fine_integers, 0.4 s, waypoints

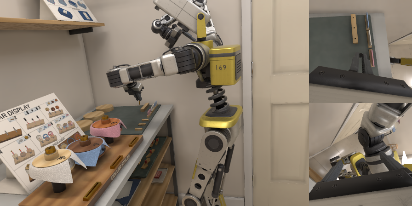R 174 -161 393, -73 -24 -64, -69 19 70, 110. L 483 -71 119, 6 -53 -84, -100 1 -8, 10. Base. Camera -328 1139 467, 49 -84 -26, -87 -47 -11
17447,-16123,39255,15605,-17025,-4375,11000,48300,-7117,11876,18947,-19629,6270,1021,0,0,0

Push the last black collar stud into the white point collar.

17443,-16111,39268,15611,-17026,-4361,11000,42746,7191,14451,17568,-23515,3616,0,0,4,0
